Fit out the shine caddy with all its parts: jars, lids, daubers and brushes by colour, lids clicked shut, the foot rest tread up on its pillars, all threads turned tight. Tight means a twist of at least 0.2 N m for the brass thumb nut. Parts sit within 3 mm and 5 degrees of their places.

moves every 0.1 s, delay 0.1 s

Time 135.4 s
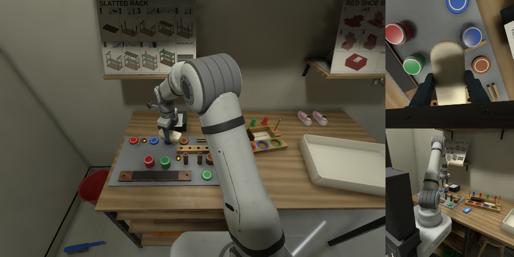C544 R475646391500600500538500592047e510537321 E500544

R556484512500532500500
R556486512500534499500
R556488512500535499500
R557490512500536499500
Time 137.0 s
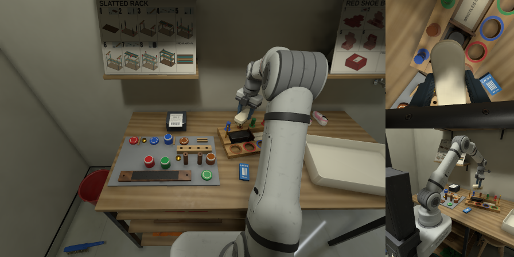C544 R567633412500600499567500425047e551539328 E500544

R553519511501526500500
R550526510501523500500
R542535509500518500500
R533541507500514499500
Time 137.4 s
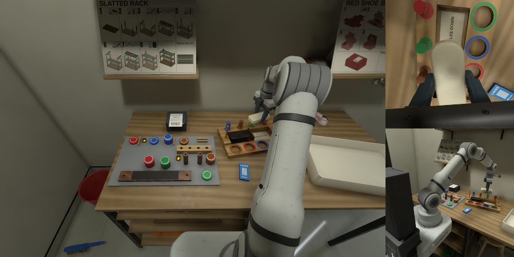C544 R588641417500600500534500406047e562548334 E500544

R521540505500508499500
R512535502501504500500
R505526500
R501518500500501500500
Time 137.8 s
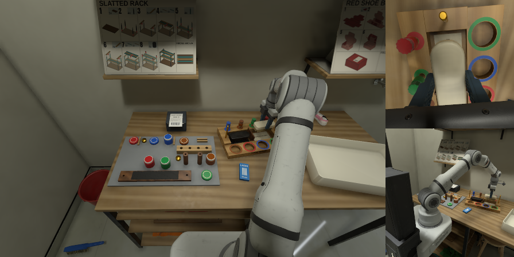C544 R598657419500600499521499402047e569558340 E500544

R499508500
hold
hold
hold
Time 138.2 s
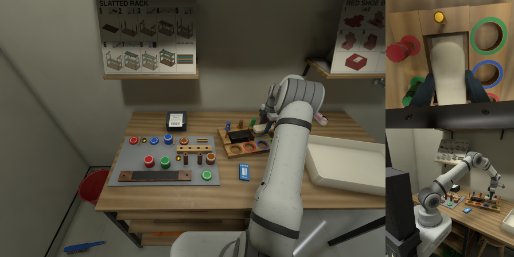C544 R599662419500600499520499402047e569560342 E500544

hold
R500505500
R500510500501499499500
R500514500
